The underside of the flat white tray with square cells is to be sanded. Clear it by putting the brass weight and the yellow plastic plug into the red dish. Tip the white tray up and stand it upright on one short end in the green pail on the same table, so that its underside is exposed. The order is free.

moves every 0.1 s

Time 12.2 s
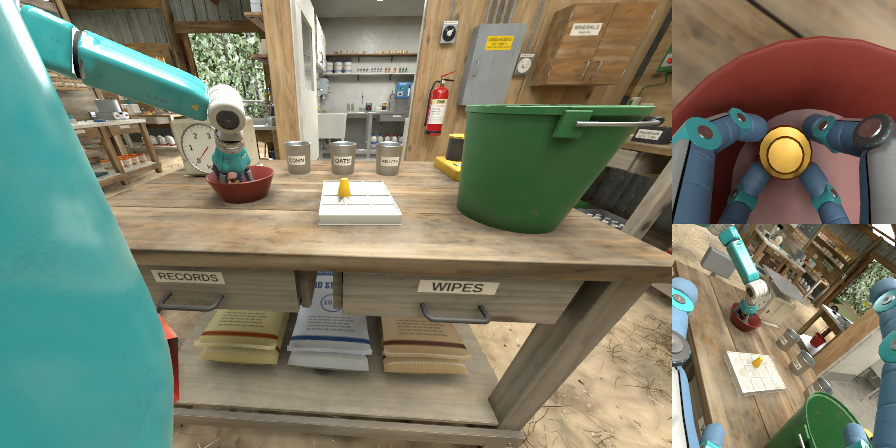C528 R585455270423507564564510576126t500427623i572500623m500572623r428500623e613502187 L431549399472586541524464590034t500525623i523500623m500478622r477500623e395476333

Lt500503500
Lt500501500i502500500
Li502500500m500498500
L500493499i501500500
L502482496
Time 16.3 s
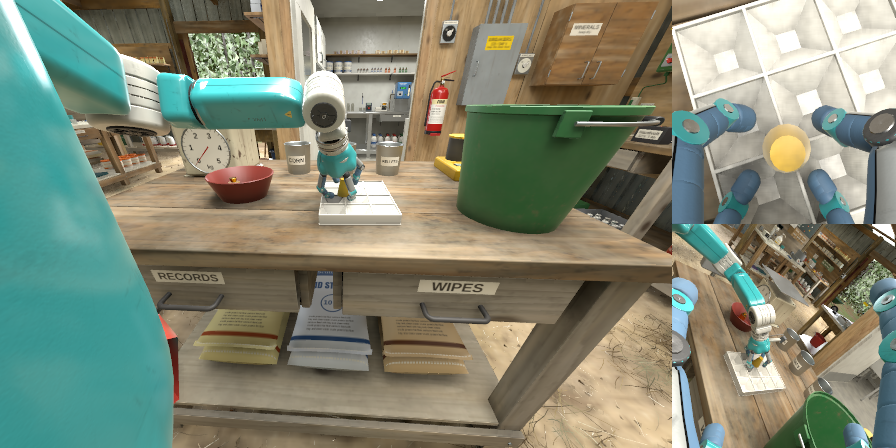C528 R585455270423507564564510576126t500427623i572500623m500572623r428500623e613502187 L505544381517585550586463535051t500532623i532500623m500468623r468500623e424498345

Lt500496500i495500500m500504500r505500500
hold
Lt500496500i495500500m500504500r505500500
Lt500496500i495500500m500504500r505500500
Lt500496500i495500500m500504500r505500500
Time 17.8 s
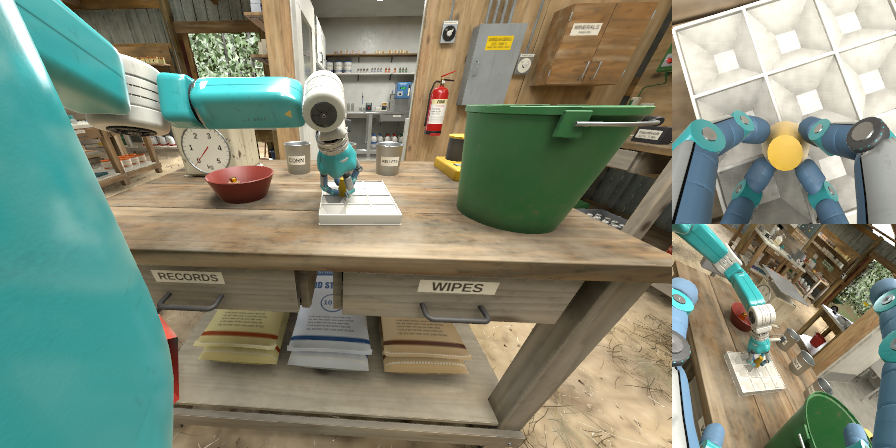C528 R585455270423507564564510576126t500427623i572500623m500572623r428500623e613502187 L505544381517585550586463535027t500521623i521500623m500482623r480500623e424498345

Lt500491497i487500495m500510495r513500495
L500491500
L500481500m500510495
L499470500m500509496
L499462500i489500495
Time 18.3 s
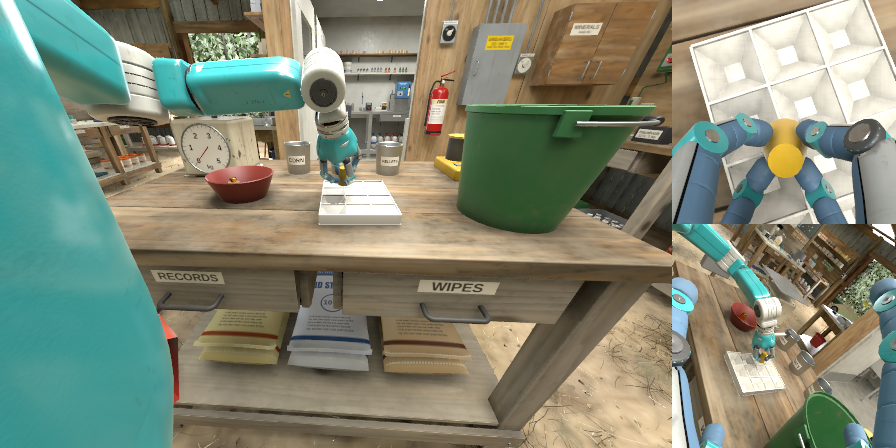C528 R585455270423507564564510576126t500427623i572500623m500572623r428500623e613502187 L505535381517585550586463534022t500519623i519500623m500484622r483500622e424495346

L490462502499497500500t500493497i488500495
L478468505497494499500
L465480508495491498500t500492496r511500495
L455493510495489499500m500509496
L450500511495488500500i487500494
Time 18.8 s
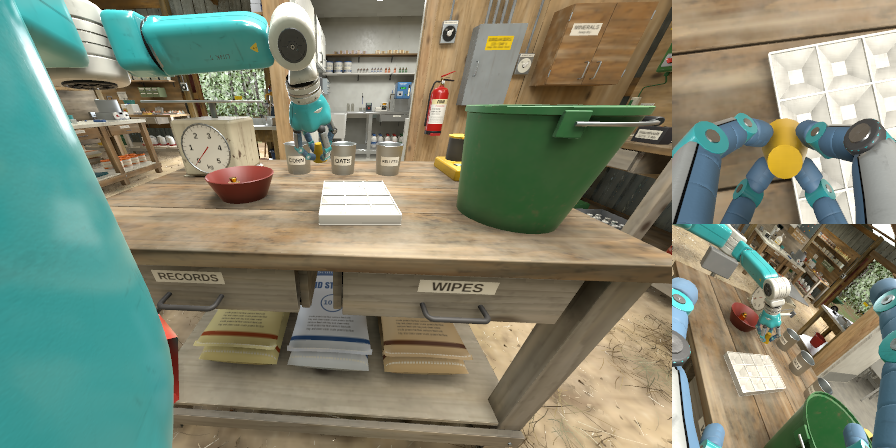C528 R585455270423507564564510576126t500427623i572500623m500572623r428500623e613502187 L488524384511588546579464549022t500519622i518500623m500484622r483500622e413483344

L449502511496488500500m500510495r512500494e467475484
L450502511498489500500e468472482
L450501511499490501500t500492496i486500494
L457500509500493501500e483455483
L467501506500495501500t500491496i486500493m500511495r513500494e497444486
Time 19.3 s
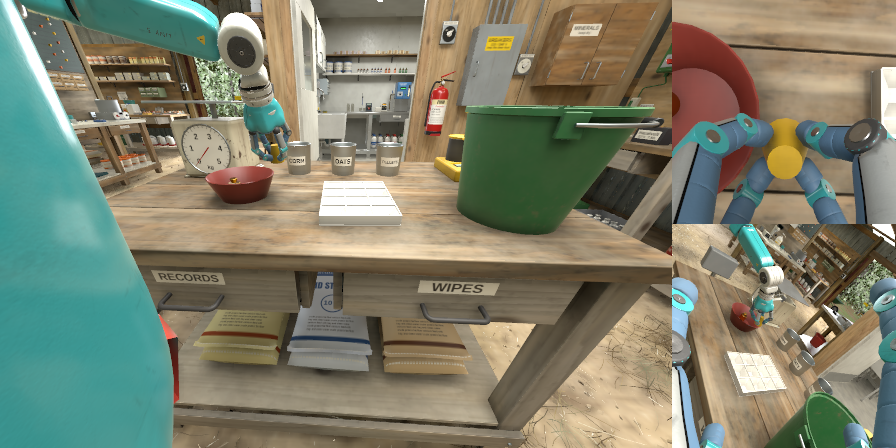C528 R585455270423507564564510576126t500427623i572500623m500572623r428500623e613502187 L463526390503589545569466564022t500519622i518500623m500484622r483500622e399464335

L473501505500496501500e514431488
L474500505500497501500e523436489
L468500506501497502500e519454489
L462500508502496502500e512469489
L467499507501497501500
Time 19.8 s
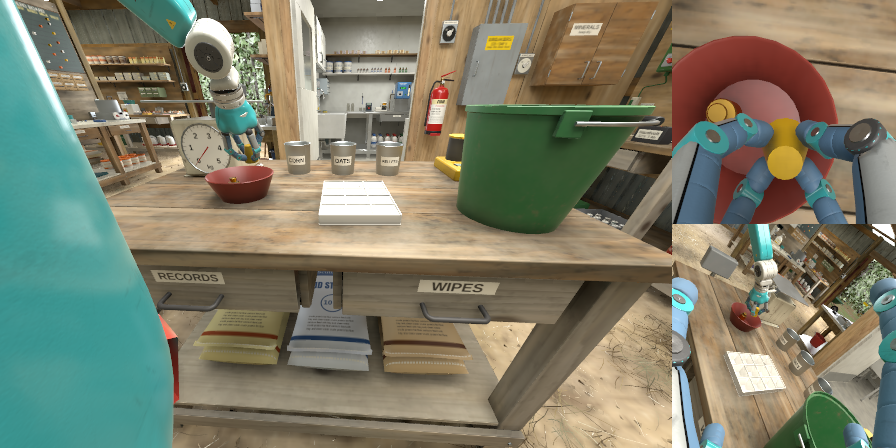C528 R585455270423507564564510576126t500427623i572500623m500572623r428500623e613502187 L445527394497588547566467568022t500519622i518500622m500484622r483500622e407435329

L477499504500498501500
L488500502
hold
hold
Li486499493m501510495r513499493
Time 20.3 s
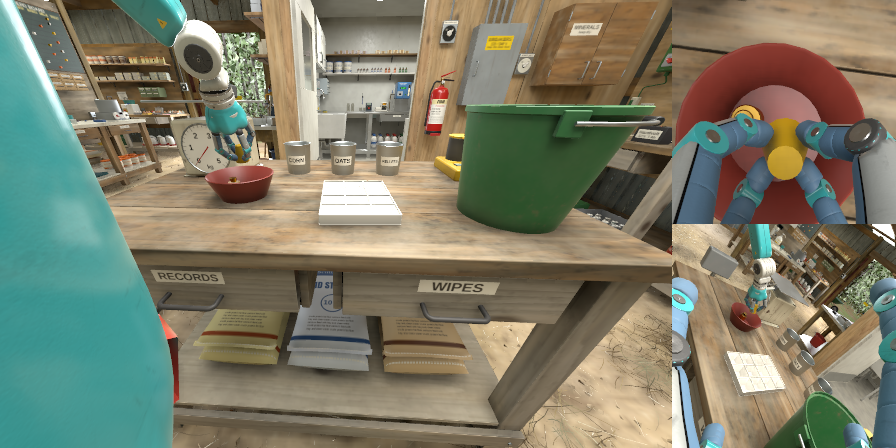C528 R585455270423507564564510576126t500427623i572500623m500572623r428500623e613502187 L441527395496588546565467568022t500519622i518500622m500484622r483500622e408433327

hold
hold
hold
hold
hold
L500508503
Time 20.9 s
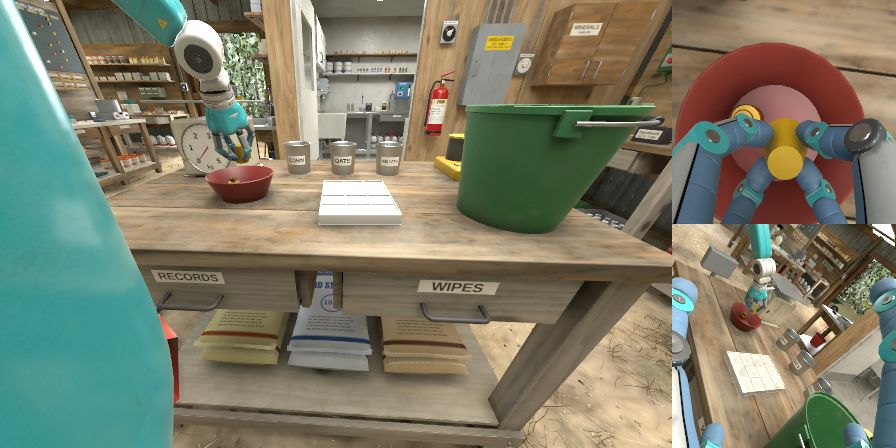C528 R585455270423507564564510576126t500427623i572500623m500572623r428500623e613502187 L441527395496588546565467568022t500519622i518500622m500484622r483500622e408433327

L499519506
L497527508501500500500i486499493m501510496r513499494
L498529509
L499527508
L499524507
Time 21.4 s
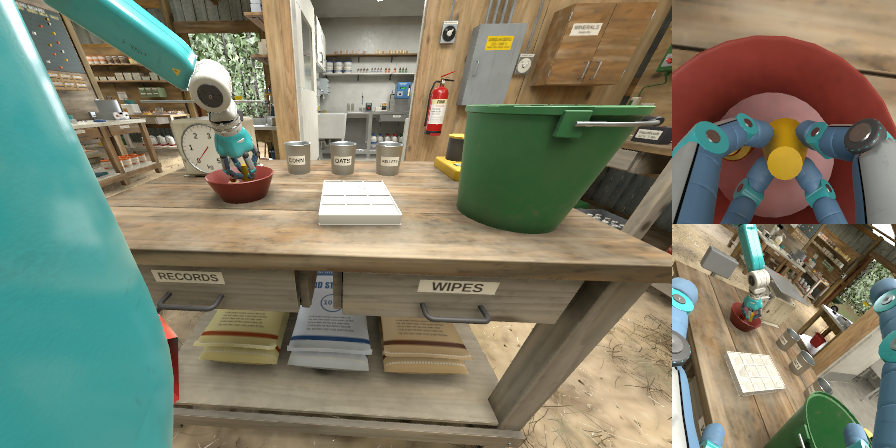C528 R585455270423507564564510576126t500427623i572500623m500572623r428500623e613502187 L441541399496588547565467568022t500519622i518500622m500484622r483500622e399454332

L500519506
L500515504
L499507502
L499501500
Li485499493m501509496r513499494
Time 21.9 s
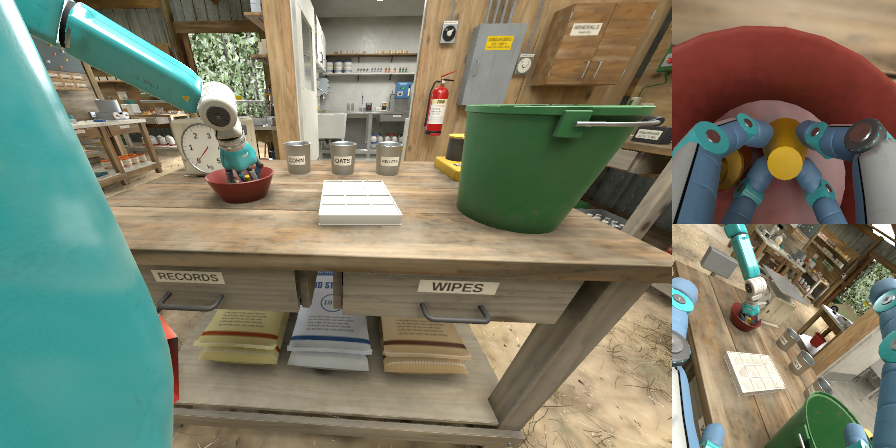C528 R585455270423507564564510576126t500427623i572500623m500572623r428500623e613502187 L441548401496588547565467568022t500519622i518500622m500484622r483500622e397465333

hold
Lt500493497i489499495m501507497r510499495
Lt500498499i496500498m500502499r503500498
Lt500501500i501500500m500499500r499500500
Lt500502500i502500500m500498500r498500500
Lt500503500i503500500m500497500r497500500
Lt500504500i504500500m500496500r496500500
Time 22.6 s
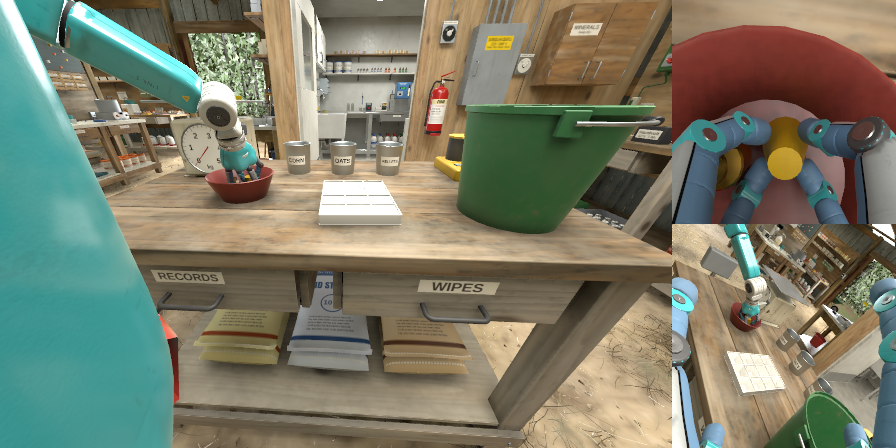C528 R585455270423507564564510576126t500427623i572500623m500572623r428500623e613502187 L441548401496588547565467568026t500521623i520500623m500482622r481500622e397465333

Lt500504500i505500500m500493500r493500500
Lt500503500i505500500m500493500
Lm500495501r495500501
Lt500501501m500497501
hold
Lt500501500m500499500
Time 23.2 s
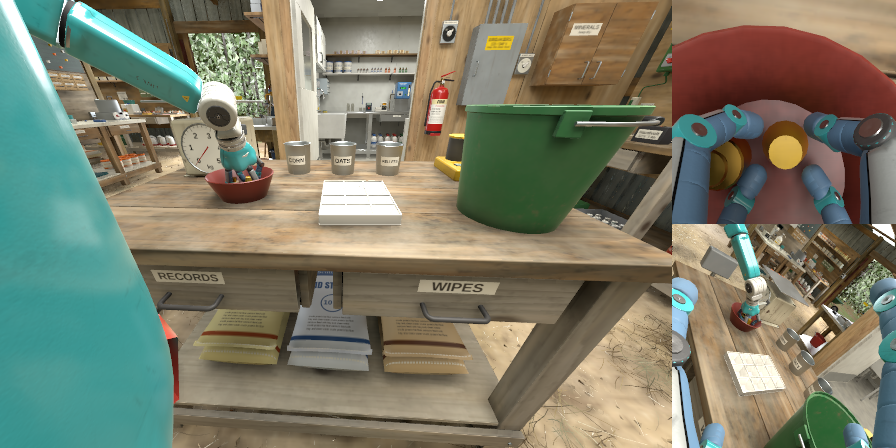C528 R585455270423507564564510576126t500427623i572500623m500572623r428500623e613502187 L441548401496588547565467568039t500526623i526500623m500474623r474500623e397465333

hold
hold
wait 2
R499495499e499497500 L500495500e499498500
R499489499e498491501 L500489500e499493499
R499482499e498485501 L499482499e498487499
